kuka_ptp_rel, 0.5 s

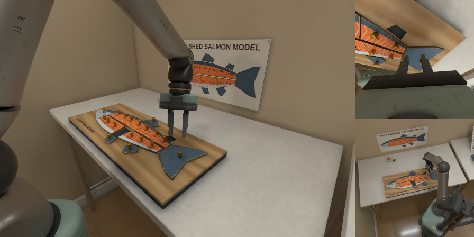R joints 47 24 8 109 -14 64 -22, 338 -298 901, -30 5 -95, -16 -99 0, 32. Torso joints 444. Base. Camera -146 -339 1172, 91 7 -42, 7 -100 -2

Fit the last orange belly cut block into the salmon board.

PTP_REL {A1 -8.59, A2 15.77, A3 -3.11, A4 -26.10, A5 15.67, A6 17.09, A7 33.38}
